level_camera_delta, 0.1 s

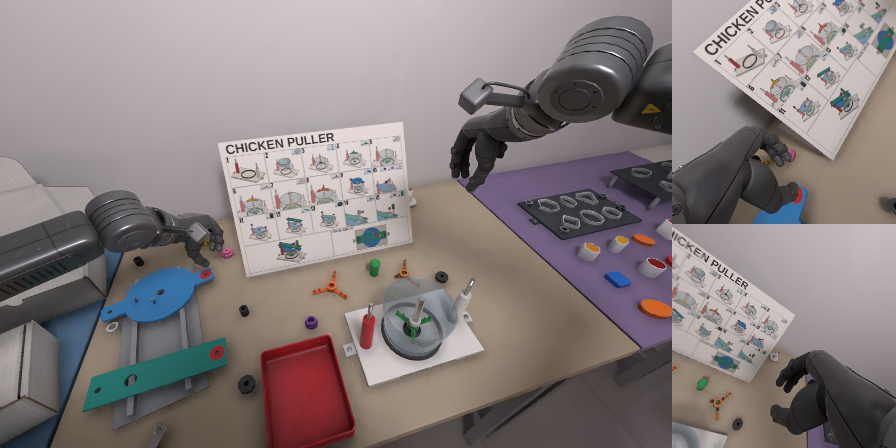R 223 262 419, 0 100 5, -10 -5 99, 24, tips 15 27 125, 24 67 125, 6 66 126, -10 40 66, -21 39 59. L -277 461 426, 2 100 5, -18 5 -98, 29, tips 15 -25 124, 24 -69 125, 7 -69 126, -10 -40 66, -22 -39 59. Base. Camera 548, 0 66 75, 100 0 0

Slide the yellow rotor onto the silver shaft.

R500500500500500500499t500500500i500500500m500500500l500500500 L452516538500482501500t500500500i500501500m500500500l500500500 B500500500
